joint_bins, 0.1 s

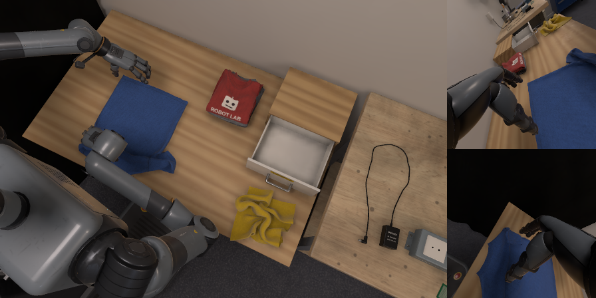R joints 25 18 -76 125 28 -71 2, 241 168 191, 0 2 -100, -3 100 2, 92, tips 16 -8 123, 28 98 126, 6 102 125, -18 102 121. L joints 34 82 -53 109 108 -41 -45, 512 272 189, 0 -4 -100, -43 90 -3, 96, tips 17 11 122, 29 -104 124, 6 -105 125, -18 -105 121. Torso joints 763. Base. Camera 221 -353 1196, 25 18 -95, 58 -81 0

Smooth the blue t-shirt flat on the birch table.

131 123 126 124 132 128 125 245 128 128 128 128 128 128 128 128 128 128 128 128 132 121 128 120 128 121 122 255 128 128 128 128 128 128 128 128 128 128 128 128 128 128 128 128
